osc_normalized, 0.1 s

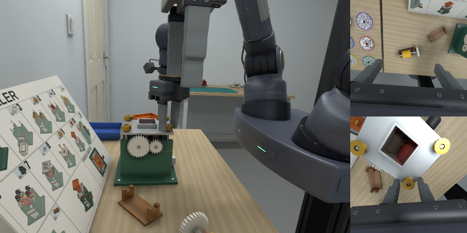R 410 -21 158, 0 -1 -100, -73 -68 0, 36. L 438 269 325, 0 0 -100, 0 -100 0, 110. Base. Camera 490 553 345, -16 -95 -27, -99 15 6

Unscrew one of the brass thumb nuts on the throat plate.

[-0.002, 0.000, -0.001, 0.006, 0.000, -0.330, 0.34, 0.000, 0.000, 0.000, 0.000, 0.000, 0.000, -1.00, 0.000, 0.000, 0.000]
